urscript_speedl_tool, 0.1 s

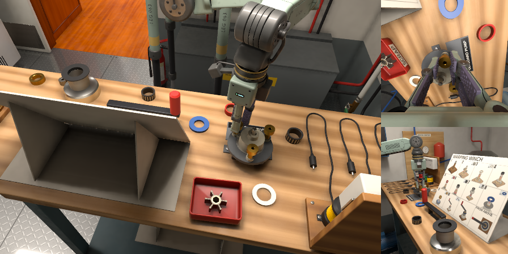R 124 497 435, 0 100 0, 47 0 88, 22. Base. Camera 587, 1 77 64, 100 -2 0

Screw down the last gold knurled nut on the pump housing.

speedl(in_tool([0.000, 0.000, 0.000, 0.00, 0.01, 1.48]), a=5)
rq_move(254)
set_base([0.000, 0.000, 0.00])
